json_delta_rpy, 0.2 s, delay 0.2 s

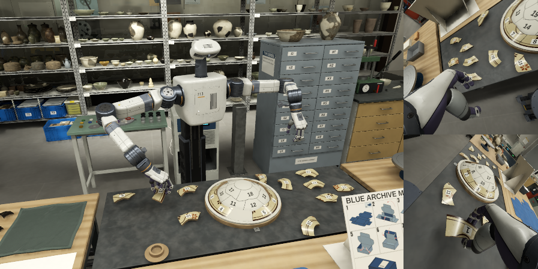R 441 -406 86, -2 -3 -100, 43 90 -4, 40, tips 15 19 124, 24 74 125, 7 74 125, -10 41 57, -21 40 52. L 446 368 213, -34 1 -94, -94 0 34, 54, tips 15 -12 124, 24 -81 125, 6 -81 126, -10 -40 66, -21 -39 59. Base. Camera 1514 -698 849, -83 39 -40, 44 90 -2

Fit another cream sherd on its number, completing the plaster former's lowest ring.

{"right": {"position": {"x": -4.9, "y": 57.3, "z": 1.2}, "rotation": {"roll": -2.6, "pitch": 0.2, "yaw": 16.3}, "grip": 0.26}}
